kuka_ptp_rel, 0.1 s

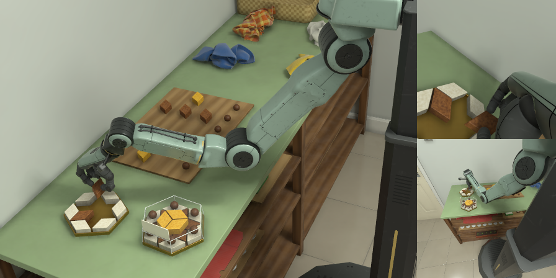R joints -25 36 75 -18 -78 28, 750 269 851, 0 0 -100, 100 -8 0, 16, tips 22 31 129, 23 80 130, 8 54 78, -13 51 70. Torso joints 582. Base. Camera -228 1336 1996, 39 -72 -58, -90 -42 -8

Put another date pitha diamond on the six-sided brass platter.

PTP_REL {A1 -1.87, A2 0.49, A3 -1.24, A4 -1.02, A5 0.11, A6 1.95}
GRIP(1.7)
